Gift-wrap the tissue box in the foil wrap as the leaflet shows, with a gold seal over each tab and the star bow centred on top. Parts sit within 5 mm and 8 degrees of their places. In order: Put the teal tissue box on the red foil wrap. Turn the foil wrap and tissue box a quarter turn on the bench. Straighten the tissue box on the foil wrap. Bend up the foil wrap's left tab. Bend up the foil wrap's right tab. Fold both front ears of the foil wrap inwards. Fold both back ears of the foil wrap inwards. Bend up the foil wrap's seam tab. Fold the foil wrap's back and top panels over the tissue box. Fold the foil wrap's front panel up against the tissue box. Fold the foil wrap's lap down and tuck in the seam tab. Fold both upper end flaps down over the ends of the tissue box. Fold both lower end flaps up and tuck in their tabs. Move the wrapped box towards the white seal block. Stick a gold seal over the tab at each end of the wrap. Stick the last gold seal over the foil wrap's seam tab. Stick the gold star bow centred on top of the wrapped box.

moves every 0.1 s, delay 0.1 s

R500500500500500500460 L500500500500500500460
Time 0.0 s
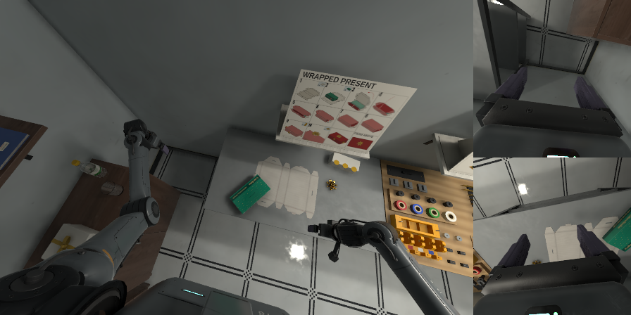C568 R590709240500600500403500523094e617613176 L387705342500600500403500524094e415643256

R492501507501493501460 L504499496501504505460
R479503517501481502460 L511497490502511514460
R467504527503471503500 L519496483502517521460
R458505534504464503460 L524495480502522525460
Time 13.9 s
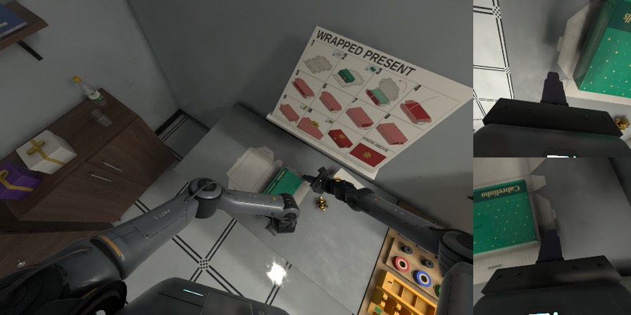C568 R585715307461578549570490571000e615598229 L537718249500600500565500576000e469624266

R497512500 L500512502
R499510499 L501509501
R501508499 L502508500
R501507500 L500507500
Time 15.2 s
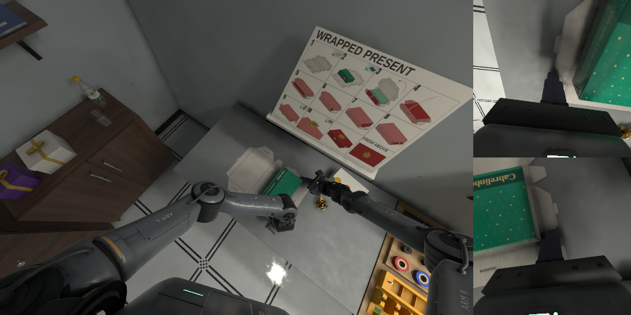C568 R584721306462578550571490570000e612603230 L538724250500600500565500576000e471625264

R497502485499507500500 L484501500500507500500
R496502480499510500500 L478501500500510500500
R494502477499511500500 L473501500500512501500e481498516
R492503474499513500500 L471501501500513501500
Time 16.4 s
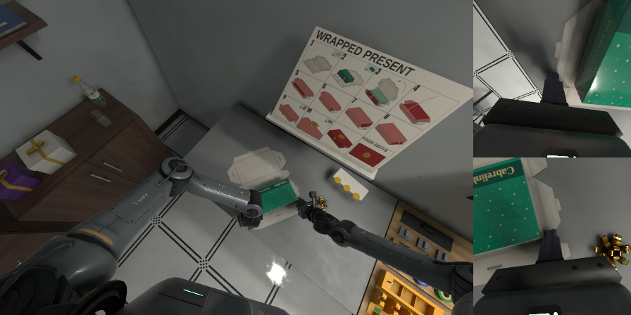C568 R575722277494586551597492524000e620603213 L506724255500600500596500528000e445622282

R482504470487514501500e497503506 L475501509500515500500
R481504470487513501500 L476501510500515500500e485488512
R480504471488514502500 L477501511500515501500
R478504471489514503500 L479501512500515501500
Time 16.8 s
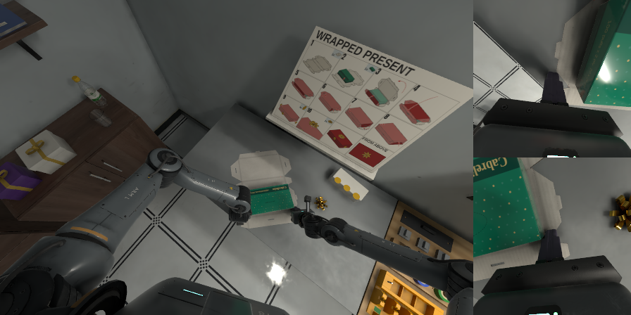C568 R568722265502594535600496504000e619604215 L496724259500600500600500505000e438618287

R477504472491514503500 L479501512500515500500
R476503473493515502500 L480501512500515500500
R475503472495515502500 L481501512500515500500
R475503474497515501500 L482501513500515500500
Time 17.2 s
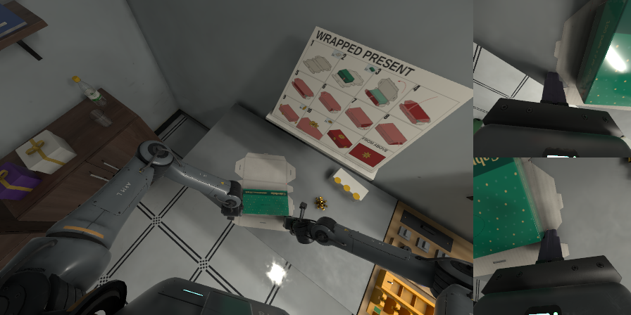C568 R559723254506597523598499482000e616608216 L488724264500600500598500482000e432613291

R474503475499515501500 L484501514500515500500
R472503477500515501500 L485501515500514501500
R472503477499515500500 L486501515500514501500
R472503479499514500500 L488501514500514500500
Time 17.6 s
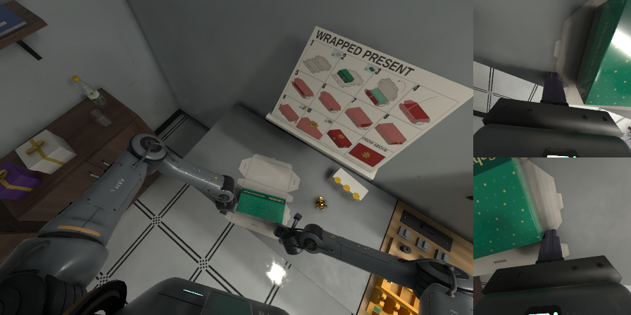C568 R548723244510597521592499460000e612616214 L482724270500600500592500460000e428608294

R473503481500512500500 L489501512500513500500
R478503484500510500500 L492501509500510500500e492498501
R482503487500509501500 L494501508500508500500e490502499
R486503491500506501500 L496501506500506500500
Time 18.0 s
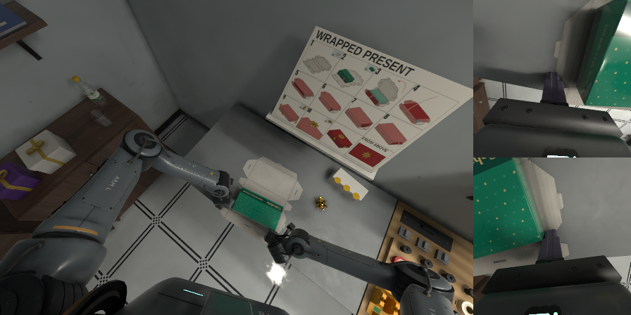C568 R539723236514597519583499444000e606625211 L478724275500600500583500444000e425605295

R491503495499504500500 L497501504501503500500
L498501503501501500500
hold
R498502500
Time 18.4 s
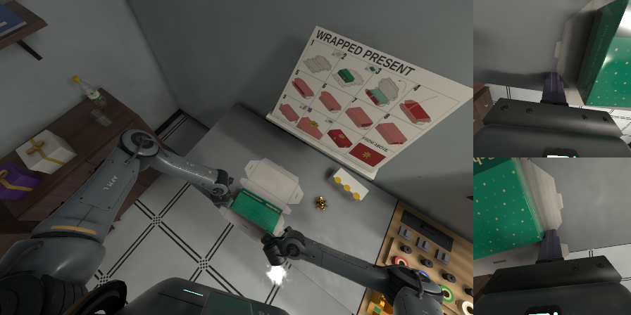C568 R536723234514597517580499440000e603629208 L477724276500600500580500440000e424605295

hold
Re500498507
Re499495518
Re497492527
Re495491532
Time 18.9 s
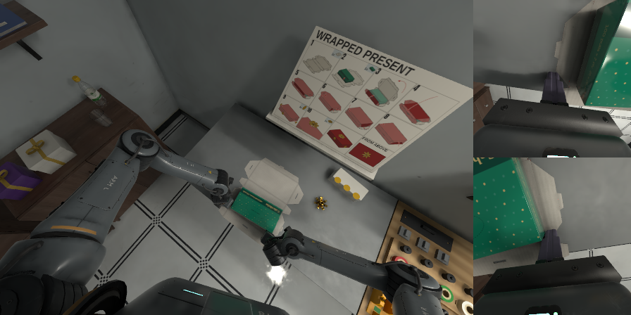C568 R536723234514597518580499440000e602628212 L477724276500600500580500440000e424605295

Re493490535
Re491488536
Re488486537
R499502501e486486537
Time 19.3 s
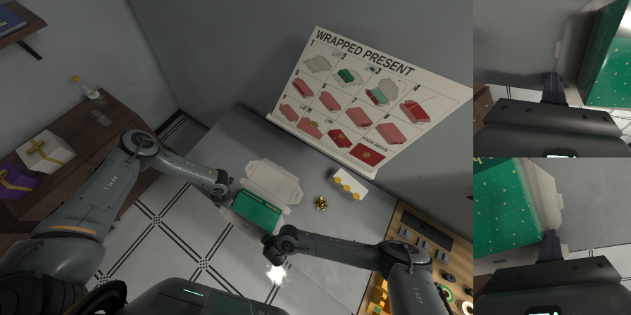C568 R536723234514597517580499440000e599623226 L477724276500600500580500440000e424605295

Re483485538
Re480484538
Re480485532
hold
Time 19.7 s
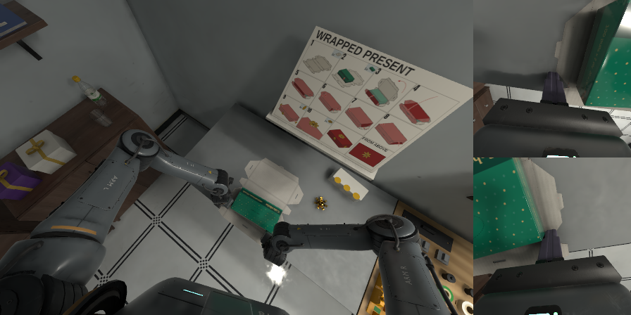C568 R536723234514597517580499440000e592617242 L477724276500600500580500440000e424605295

hold
hold
R505497497e509498495 L509488506500497500500
R511492496499499501500e521495487 L520477511500494500500
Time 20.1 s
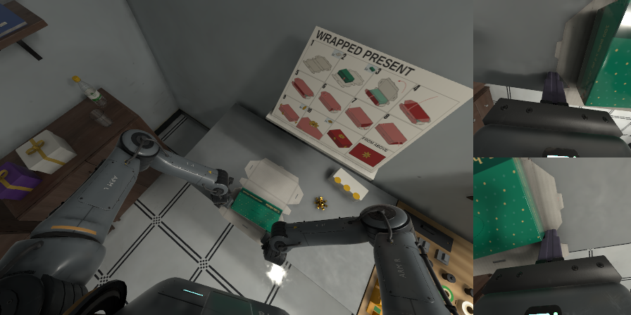C568 R536723234514597517580499440000e589615246 L477724276500600500580500440000e424605295

R519490510495497503500e534484482 L533480511500492500500
R523489527491494506500e540475479 L537489509500492500500
R524488535490492508500e534470486 L525495505500495500500
R520489533490493508500
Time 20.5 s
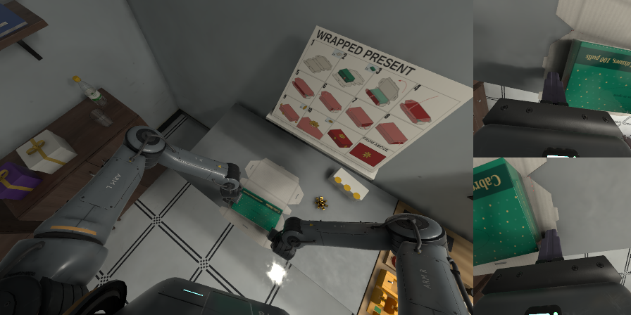C568 R543719238509599510583498444000e602609238 L489716281500600500586500449000e431602296

R506494524493496506500
R495498515497498503500 L499500500
R492500508 L503501498
R493500505 L506501496
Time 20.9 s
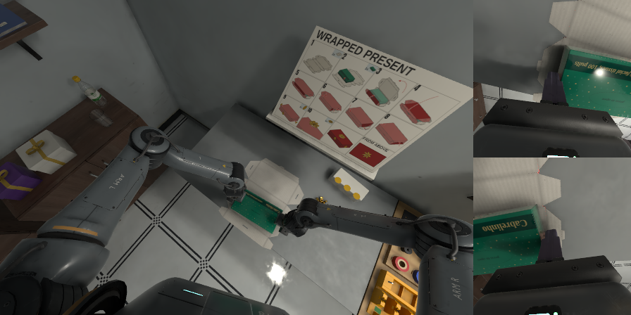C568 R547716249500600500587500450000e607601239 L491716281500600500587500450000e433602296

R496500502 L505499497
R497499501500500500500 L503498498
R498496501 L503496498
R497494501 L503494499
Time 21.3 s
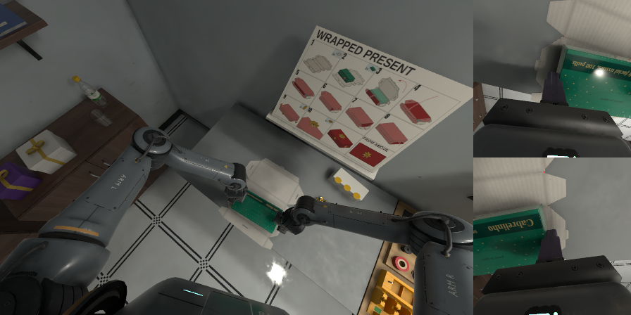C568 R545716250501600500587499450000e606602240 L492716280499600500587501450000e434603296

R493496497500505501500 L503495502500505499500
R489498492500509501500 L503498504500509499500
R491501493 L503502502499506499500
R495503498 L503503500
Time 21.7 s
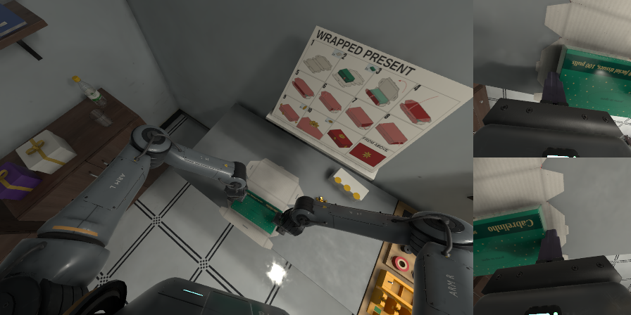C568 R544714248500600499583499445000e605602240 L492714282499600501583501445000e434601297

R498504502 L503503499
R498503502 L502503500
R501501499 L499502501
R506500495 L495501504
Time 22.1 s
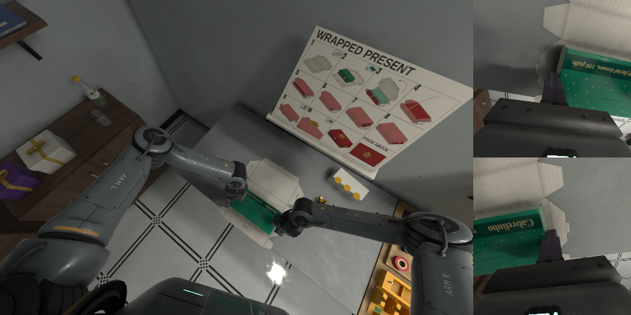C568 R543716248500600499583499444000e605604240 L492716282499600500582501443000e435602296

R512501491 L489501508
R514502490 L486502509
R509502493500501500500 L490501506
hold
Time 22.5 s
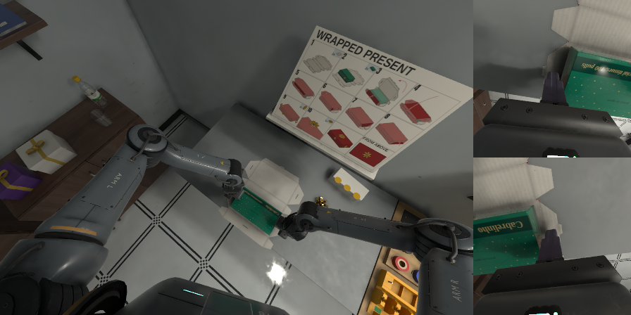C568 R547716245500600500583500444000e609603236 L489716285500600500582500443000e431601297

hold
hold
R506504495496500494500 L496506494
R512508490492500488500e478508521 L491511488
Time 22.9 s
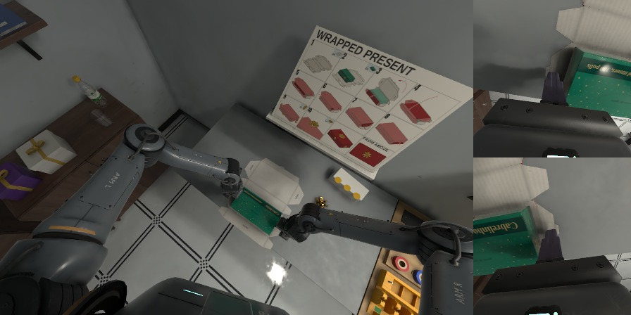C568 R548716244501600499582499443000e609602235 L488716285500600500582500443000e430601297

R513509489490500486500 L488513485
R513508490491500486500 L490513487500501500500
R508508494494500491500 L495513492
R502508499 L498512497
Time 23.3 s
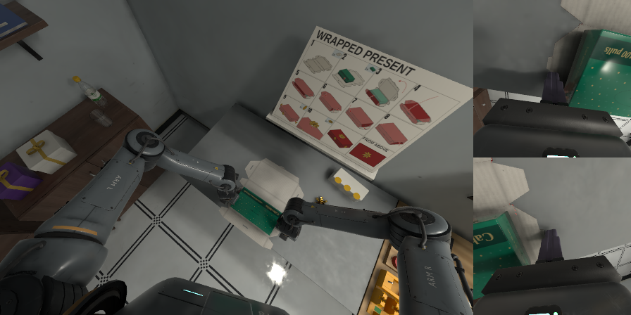C568 R554720239520597486580476445000e599607243 L483722279500600499582500443000e428604295

R500508501 L501507500
R499506501
R498503501
R496502503
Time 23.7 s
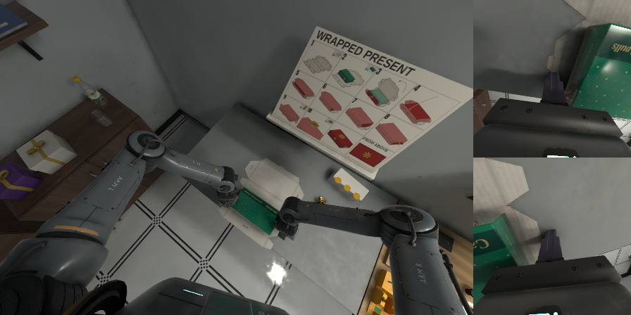C568 R553723239521597485579474445000e596609244 L483724279500600500582500443000e428606295

R494501504
R492501506
R493500505501500501500
R495498504
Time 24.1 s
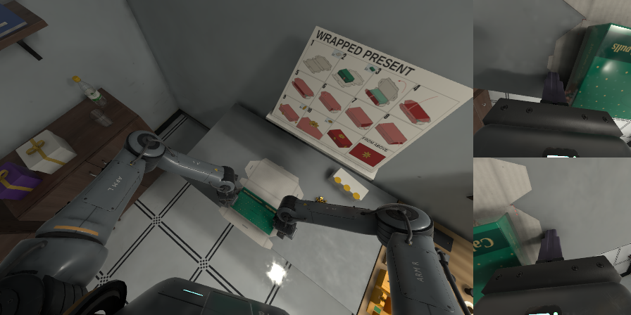C568 R552723240522596484579473445000e594610246 L483724279500600500582500443000e428606295

R495497504
R494497504
R493498505
R493499506
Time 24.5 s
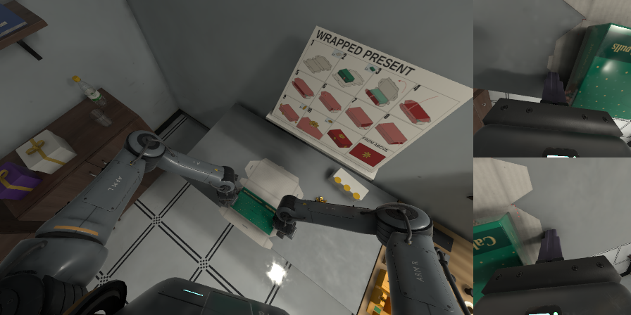C568 R552722240523596484579472445000e594610246 L483724279500600500582500443000e428606295

R492500506
R491501507
R491502507
R496503503
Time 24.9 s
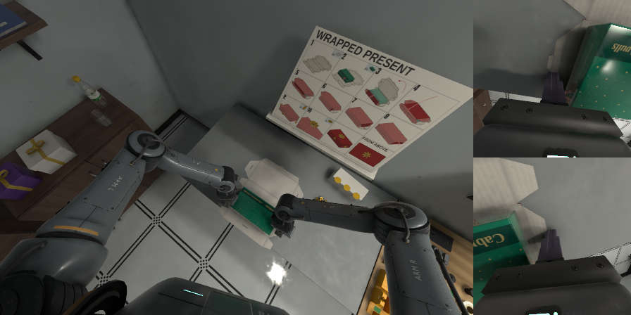C568 R550723242522596485579473445000e593610247 L483724279500600500582500443000e428606295

R501503499
R501505499
hold
R501503499501500501500 L501505501501500500500
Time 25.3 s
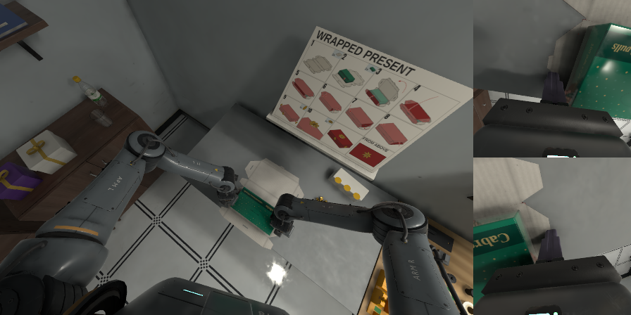C568 R549723242521597485579474445000e593611247 L483724279500600500582500443000e428606295

R499499499503500505500 L500501503503500503500
R497495499505500508500 L499497505505500506500
R498495499504500506500 L500496505504500505500
R499497500
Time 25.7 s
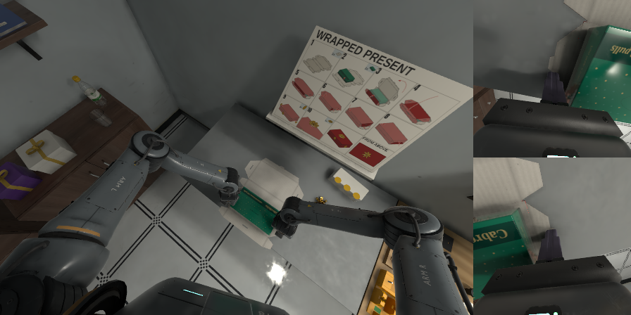C568 R548722242514599490581483444000e597609244 L483723280494600504582507443000e431606295

hold
hold
R496501495503500504500 L498498512503500504500
R491502490505500507500 L496497522506500508500
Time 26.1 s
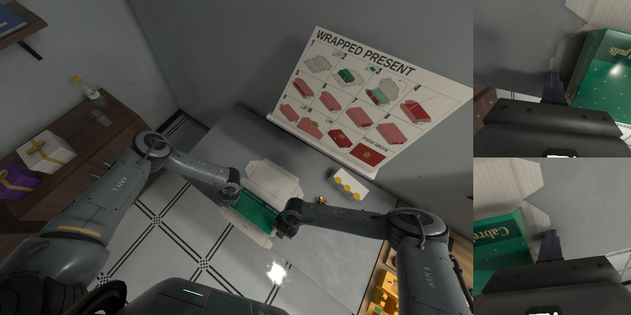C568 R548721242512599492581485444000e599608243 L482722281493600505582509443000e432606295

R490502488506500508500 L498499521506500510500
R489502490506500508500 L499502514506500510500
R494506493503500505500 L500502507504500506500
R498510498501500502500
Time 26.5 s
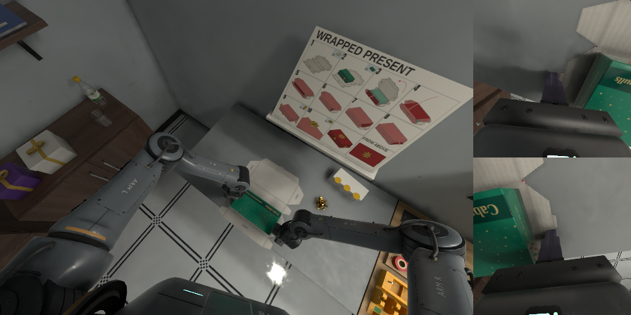C568 R544723237501600500582499443000e605608236 L482722289479597514579525444000e441606293

R498507501 L498502501
L500505500
L501504498
L503501497
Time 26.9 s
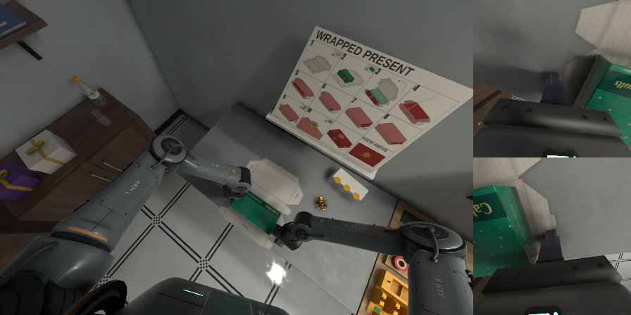C568 R544724237500600500582500443000e606609235 L482723289479597515579526445000e443607292

L504501496
L505500495
L505499495
L505497495
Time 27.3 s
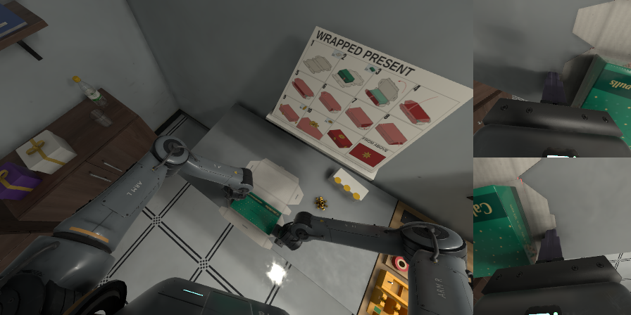C568 R544724237501600500582499443000e606609235 L483723289478596515579527445000e445607292

hold
L505498495
L505499495
L506500494
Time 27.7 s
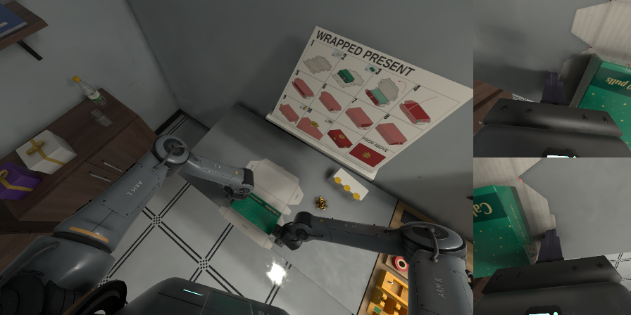C568 R544724237501600500582499443000e606609235 L484722288478596516579527445000e445607292

L506502495
L503503496
L501502498
L500502499
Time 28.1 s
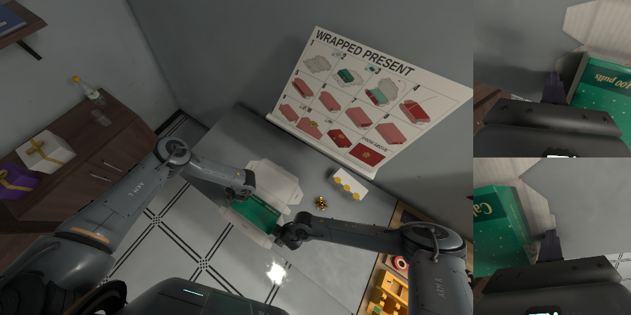C568 R544723237500600500582500443000e605609235 L486723287479597515579526444000e446607291

L499503500
L498505500
hold
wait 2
R501501501498500497500e493501509 L499498500499500498500e495494505
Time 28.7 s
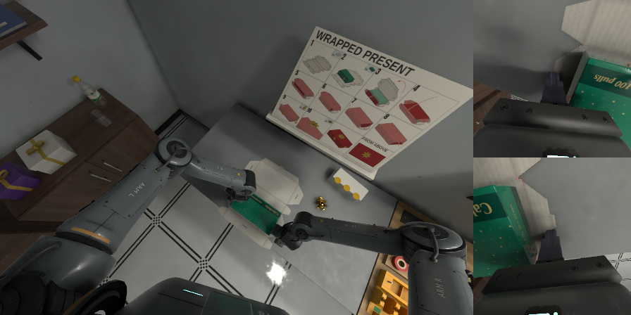C568 R544724237500600500582499443000e606609235 L486723286479597515579526444000e447608291

R505497502495500493500e488500516 L499492498497500495500
R515495504494500491500e489498514 L496493494494500492500
R523495505494501490500e492496512 L495498488492500489500
R521498503493501490500 L494503484492500489500
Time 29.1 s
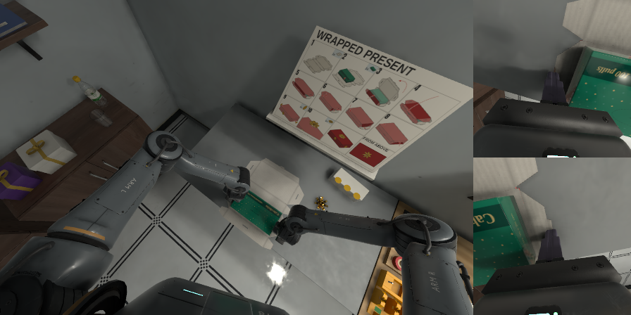C568 R548722238510599493581487443000e602608239 L485721285488599508581515443000e441605294

R514502503493500491500 L494505484493500490500
R507505503496500494500 L496509491495500493500
R501506501 L498512497
R499503501 L501508499
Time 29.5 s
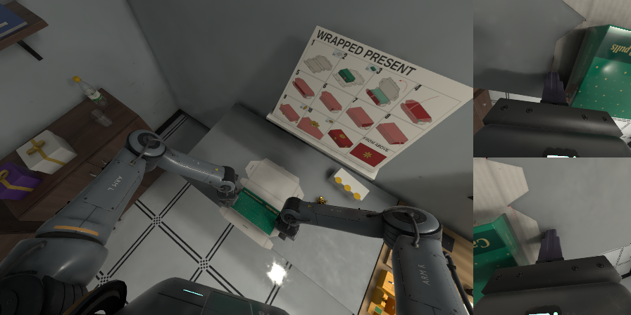C568 R553723239521597485579475444000e597609244 L483723279500600500582500443000e429605295

R497502502
R494501504 L502506499
R492501505
R494501504 L503506498
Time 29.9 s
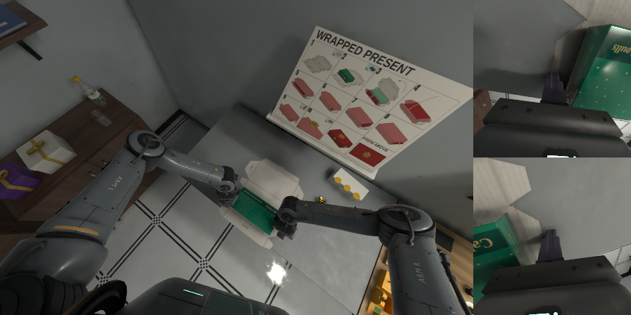C568 R552723240522596485579473445000e595610245 L483723280500600500582500443000e428605295

hold
hold
hold
R495500504
R495499504
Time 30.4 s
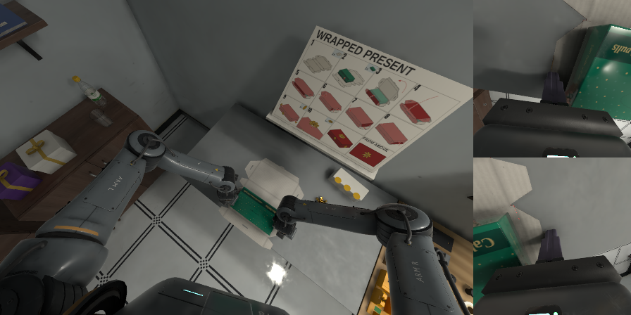C568 R552723240522596484579473445000e594610246 L483723280499600500582501443000e428605295

R495498504
R495497504
R494497504
hold
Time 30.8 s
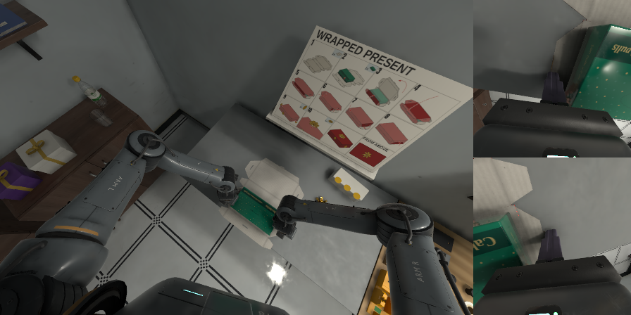C568 R552722240522596484579473445000e594610246 L483723280499600500582501443000e428605295

hold
hold
hold
hold
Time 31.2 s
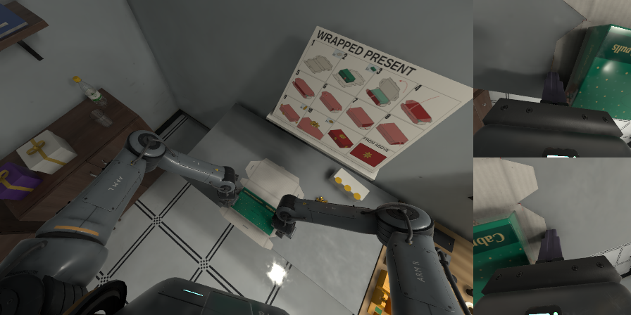C568 R550722241521597485579474444000e594610246 L483723279499600500582500443000e429606295

R501501500
R499501500
R499501501
R498501501
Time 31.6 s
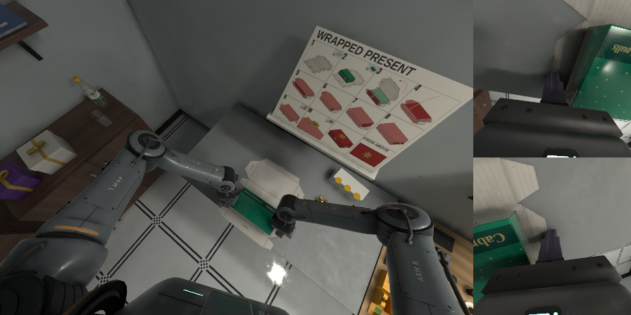C568 R550722242521597485579474444000e594610246 L483723279499600500582500443000e429606295

R499501501
R499502500
R501504500
R501505499
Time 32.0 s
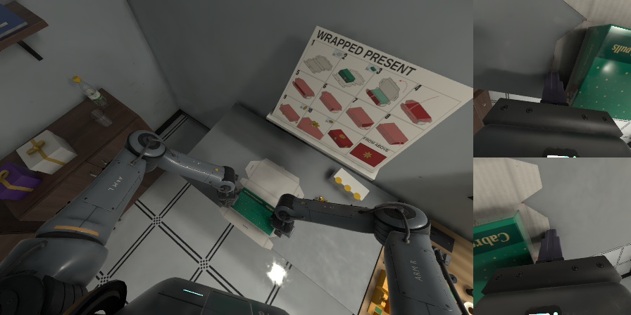C568 R549723242521597485579474444000e593610246 L483723279499600500582500443000e429606295

R501505499
R501505499500500500500
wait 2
R501498499 L502501498
R500492497 L501495498
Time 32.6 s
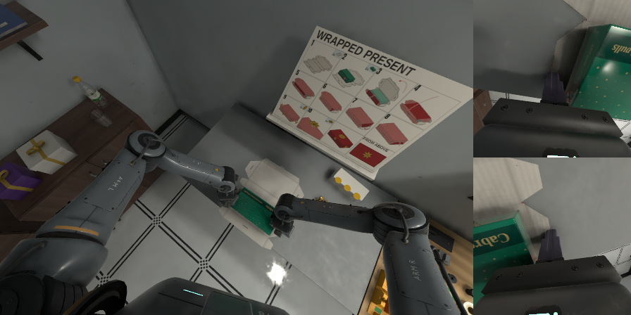C568 R549723242521597485579474444000e593611246 L483723279499600500582500443000e428605295

R496489489502500502500 L496491495500500500500
R491491482504500505500 L489489493
R489496475504500506500 L483493489501500501500
R488500472504500507500 L480497487
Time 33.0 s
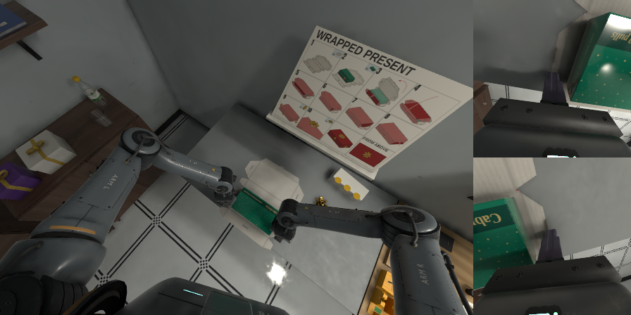C568 R547719237516598489580480443000e596609244 L480719277500600500582501443000e426604296

R488501471505500507500e513502483 L479499487501500501500
R488500472505500507500 L479500487501500502500
R489504476504500506500 L484504489
R491509481503500505500e510509480 L489510492
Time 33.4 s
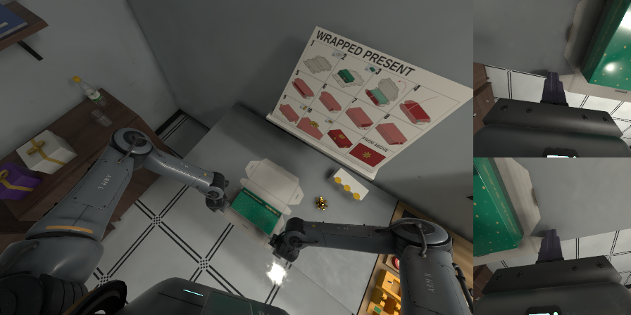C568 R541719224506600496582492443000e602611237 L471720271497600502582503443000e420604295

R494511490e507510482 L494512496
R498512497e502509488 L499511499e498509495
R498508503 L503506499e498510495
R496503503 L504502498e499509495
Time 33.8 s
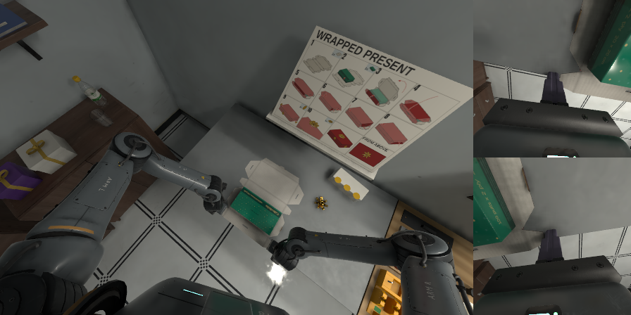C568 R539724221503600498582496442000e604615230 L469724270497600502582503443000e418607294

R493502504 L505501496
R492501505 L504500496
R493498505501500501500 L503498497
R495495503 L502494498
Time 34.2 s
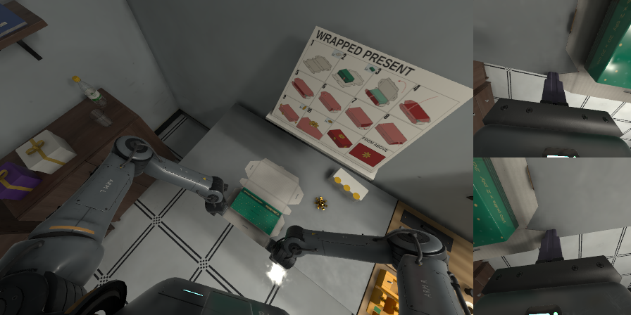C568 R538724221504600497582495443000e603616231 L471724269497600502582504443000e418609293

R496492504 L504491498
R495490504 L505491498
R495490505 L506491497
R496492504 L505492497
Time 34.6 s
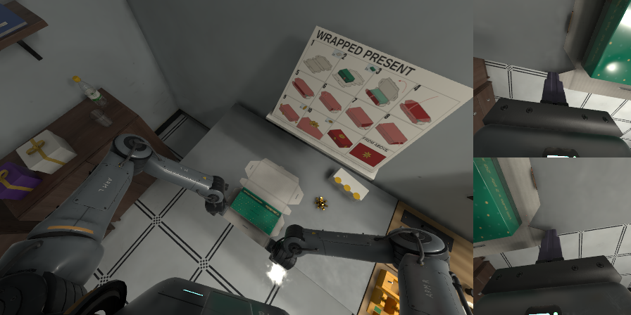C568 R537720222504600498582496443000e603615231 L471720268496600502582504443000e418608293

R503498500502500503500 L498497502498500498500
R509504495503500504500 L491504506497500496500
R508511494503500505500 L492511505497500495500
R501515497504500506500e513499480 L497515501496500494500
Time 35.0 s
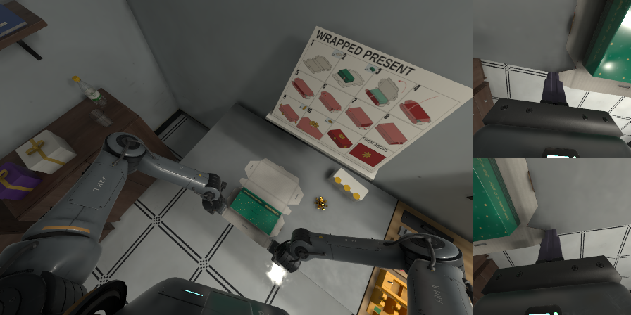C568 R539720221500600500582500443000e607613229 L469720269500600500582500443000e414606294

R497510501506500508500e514499474 L503510498494500492500
R495502504507500510500e517496470 L506502496493500490500
R494500504507500510500e515496470 L506499497494500490500
R496499503506500509500e512497471 L502499499494500491500
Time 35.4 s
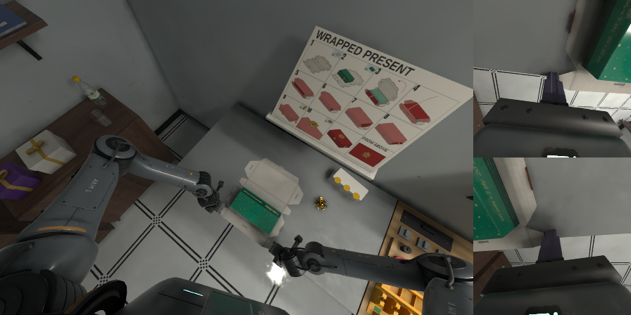C568 R538723221488599509581515443000e613612218 L471723269512599491581485443000e407607292

R497499502506500509500e510497473 L500499499494500491500
R497499502506500509500 L501498499494500492500
R497498502506500508500 L501498499495500492500
R497498503506500508500e505498482 L502498499495500492500
